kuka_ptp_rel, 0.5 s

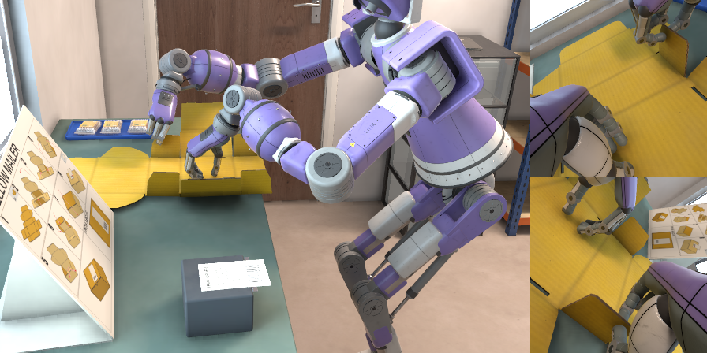R joints 91 17 -33 60 67 -78 -71, 675 -89 865, 31 -1 -95, 7 100 2, 0, tips 18 38 106, 19 52 107, 7 44 65, -10 42 57. L joints 82 28 -54 105 36 -88 60, 553 45 840, -10 -16 -98, -99 0 11, 20, tips 15 -29 125, 21 -64 125, 4 -63 125, -13 -65 121. Torso joints 356. Base. Camera 613 1393 1480, -14 -89 -44, -99 14 2

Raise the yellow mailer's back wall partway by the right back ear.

R: PTP_REL {A1 -5.92, A2 5.15, A3 0.95, A4 19.06, A5 -0.35, A6 -4.05, A7 11.04}
R: SET_thumb({thumb_x -0.6, thumb_y 1.5, thumb_z -0.1})
R: SET_index({index_x -0.1, index_y -2.1, index_z -1.0})
R: SET_middle({middle_x 0.0, middle_y 1.0, middle_z -0.5})
L: GRIP(31.3)
